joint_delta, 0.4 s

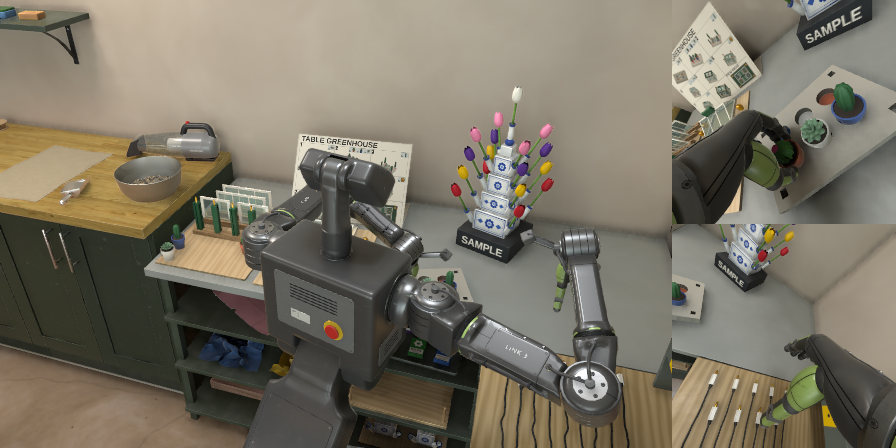R joints 93 104 -64 127 -88 80 -156, 333 -419 254, 0 0 -100, 100 0 0, 96, tips 15 -12 123, 21 106 124, 4 106 125, -13 107 122, -28 104 102. L joints 92 8 -105 113 59 -101 133, 403 -2 58, 0 0 -100, -89 -46 0, 38, tips 15 -18 124, 24 -71 126, 6 -71 126, -10 -43 56, -22 -42 51. Torso joints 365. Base. Camera -782 -531 1065, 71 47 -53, 54 -84 -1

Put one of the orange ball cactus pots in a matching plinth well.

L496500496498494502501485t502485497i499508498m500508498r500501499l501501500 B500500500
